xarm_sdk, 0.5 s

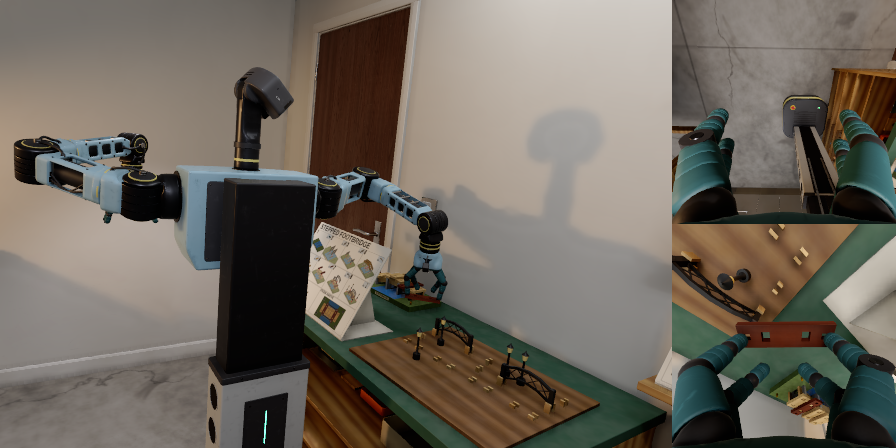R -47 -551 144, 12 -14 -98, 72 69 -1, 79, tips 18 -45 131, 19 49 131, -19 24 129, -19 -24 130. L 450 208 280, 0 0 -100, 0 -100 0, 112, tips 19 66 131, 19 -66 131, -19 -66 131, -19 66 131. Base. Camera -1032 399 567, 84 -52 -18, -51 -85 9
right.set_servo_cartesian([-47.4, -551.0, 143.9, -179.5, 10.5, 133.9])
right.set_gripper_position(598)
right.move_thumb(18.3, -45.4, 131.0)
right.move_index(18.6, 49.4, 130.8)
right.move_middle(-18.6, 23.6, 129.3)
right.move_ring(-18.6, -24.3, 129.5)
left.set_servo_cartesian([449.6, 207.8, 279.9, -179.9, 0.0, 0.1])
left.set_gripper_position(850)
left.move_thumb(18.6, 66.1, 131.1)
left.move_index(18.6, -66.1, 131.0)
left.move_middle(-18.6, -66.1, 131.0)
left.move_ring(-18.6, 66.1, 131.0)
base.move(0.0, 0.0, 0.0)

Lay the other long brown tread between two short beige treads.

right.set_servo_cartesian([85.3, -604.8, 142.4, -179.7, 11.0, 150.5])
right.set_gripper_position(486)
right.move_thumb(18.3, -32.0, 130.8)
right.move_index(18.6, 29.1, 130.8)
right.move_middle(-18.6, 23.4, 129.3)
right.move_ring(-18.6, -23.5, 129.2)
left.set_servo_cartesian([449.5, 207.8, 279.7, -179.9, 0.0, 0.1])
